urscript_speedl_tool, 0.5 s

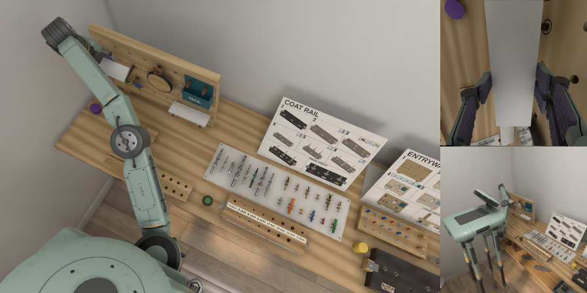R -380 804 669, 15 93 34, 38 -37 85, 57. Base. Camera 1100, 6 92 40, 100 -7 0

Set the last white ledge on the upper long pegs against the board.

speedl(in_tool([0.002, 0.005, 0.053, -0.01, -0.04, 0.00]), a=5)
rq_move(146)
set_base([0.000, 0.000, 0.000])
